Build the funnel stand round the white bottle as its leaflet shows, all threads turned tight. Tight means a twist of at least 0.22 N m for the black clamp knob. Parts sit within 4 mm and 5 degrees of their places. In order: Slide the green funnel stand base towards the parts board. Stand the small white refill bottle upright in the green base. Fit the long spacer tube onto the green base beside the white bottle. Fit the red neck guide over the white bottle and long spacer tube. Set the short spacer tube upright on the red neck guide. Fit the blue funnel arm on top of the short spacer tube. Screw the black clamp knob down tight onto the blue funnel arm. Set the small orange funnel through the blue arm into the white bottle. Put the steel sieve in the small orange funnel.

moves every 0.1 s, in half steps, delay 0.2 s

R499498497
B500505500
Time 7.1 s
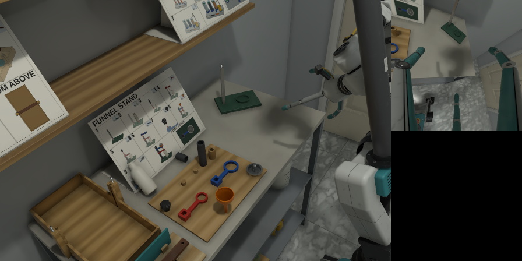C540 R578673488475568569593496538175t500404700i583548700m417548700e643612512

B500517500
B500534500
B500548500
B500556500
R493496488 B500556500
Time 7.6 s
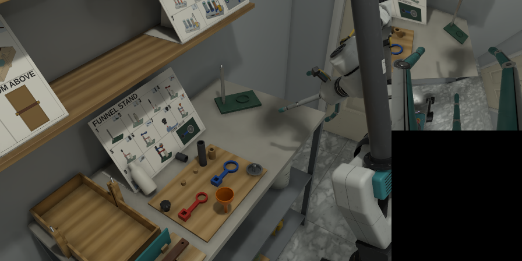C540 R570673481474568568592497538175t500404700i583548700m417548700e632611503

B500547500
B500532500
B500515500
hold
hold
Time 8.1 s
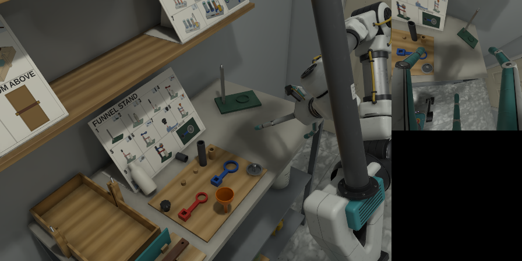C540 R552673464475568569593495538175t500404700i583548700m417548700e619613490

hold
hold
hold
hold
hold
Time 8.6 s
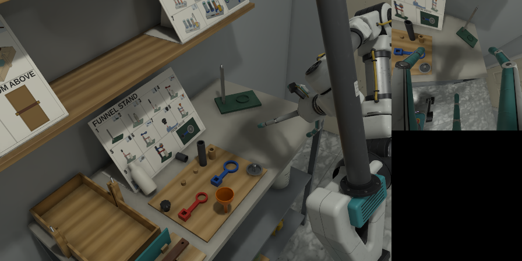C540 R555673467474568569593497538175t500404700i583548700m417548700e619613491

hold
hold
R493504519498500504500t500502500i499499500m501499500
R487512542495500511500t500507500i494497500m506497500
R478522576486500524500t500512500i490494500m510494500
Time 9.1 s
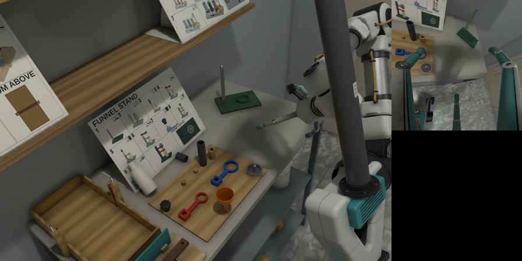C540 R553673466474568569593497538175t500404700i583548700m417548700e619613490

R473532600477498540500t500511500i490495500m510495500
R468536615469498552500t500511500i491495500m509495500e659674579
R464540624465498556500t500511500i491495500m509495500e679690556
R460542627465498554500t500511500i491494500m509494500
R457542630465498550500t500511500i491494500m509494500
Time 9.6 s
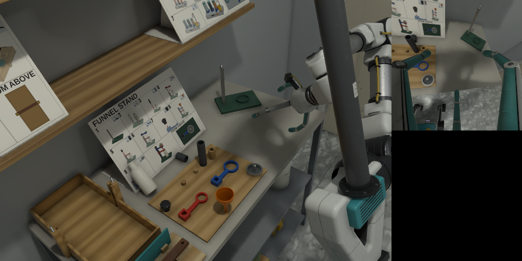C540 R547679485457570557590525537141t500424700i567539700m433539700e640637505

R456544632468498545500t500511500i491494500m509494500
R456544632469498538500t500504500i495497500m505497500
R456544632473498534500t500519499i475486499m525486499
R454544631475498530500t500502500i497499500m503499500
R454546631476498526500t500511499i486493499m514493499
